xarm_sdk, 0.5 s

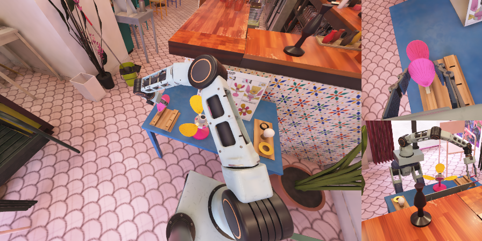R 481 499 100, 49 -1 -87, -3 -100 0, 64. Base. Camera -13 161 732, 53 20 -83, 36 -93 0
arm.set_servo_cartesian([480.8, 499.2, 100.4, -179.8, -29.7, -2.1])
arm.set_gripper_position(395)
base.move(0.0, 0.0, 0.0)

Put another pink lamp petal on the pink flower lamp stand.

arm.set_servo_cartesian([468.5, 460.5, 171.8, -163.0, -22.4, -32.3])
arm.set_gripper_position(361)
base.move(0.1, 0.0, 0.0)
